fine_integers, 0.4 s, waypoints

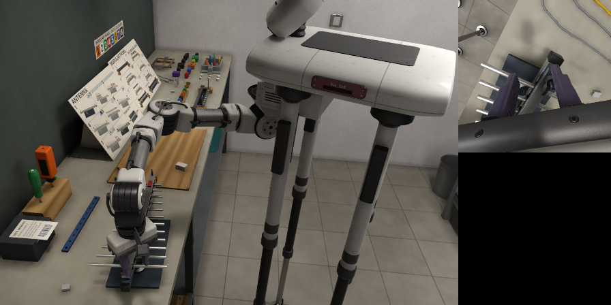R 318 605 139, 0 0 -100, 35 94 0, 44. Base. Camera -182 1115 917, 38 -76 -53, -88 -47 4
31820,60509,13884,-5612,-30904,-23,4350,0,0,0

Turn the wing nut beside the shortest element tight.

36036,59670,13832,-2786,-31296,-100,4407,-1,7,-1
